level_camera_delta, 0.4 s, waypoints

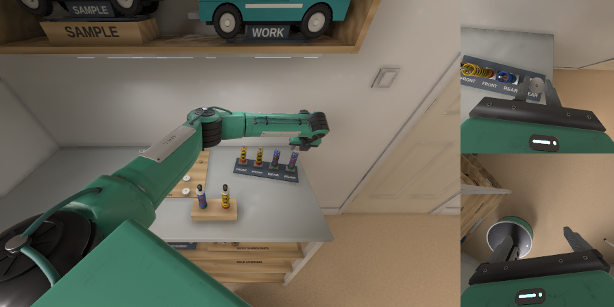R 550 514 6, 0 100 0, 86 0 -51, 110. L 301 498 601, 6 87 49, 99 0 -13, 31. Base. Head 31 41. Camera 659, 0 66 75, 100 0 0

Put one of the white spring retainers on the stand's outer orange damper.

R500500500500500500500 L500510500500500500469 B500500500 E499500
